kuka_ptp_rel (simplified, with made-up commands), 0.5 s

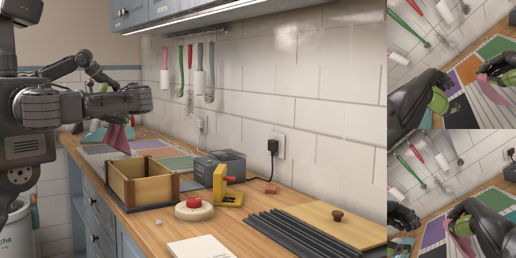R joints 90 -5 -98 101 -163 95 -4, 501 180 196, 63 68 -37, 73 -68 0, 0, tips 17 45 122, 21 58 125, 4 60 125, -12 54 122, -28 56 110. L joints 95 61 -70 104 81 -80 28, 512 273 237, 0 1 -100, -97 26 0, 40, tips 15 -19 124, 21 -74 125, 4 -75 125, -12 -75 122, -27 -76 109. Torso joints 437. Base. Camera -303 -1184 406, 65 74 -17, 75 -66 -1

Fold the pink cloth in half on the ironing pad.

R: PTP_REL {A1 0.60, A2 0.45, A3 0.12, A4 0.37, A5 0.79, A6 -0.59, A7 -1.25}
L: PTP_REL {A1 0.07, A2 0.09, A3 0.21, A4 -0.47, A5 0.57, A6 -0.02, A7 -1.00}
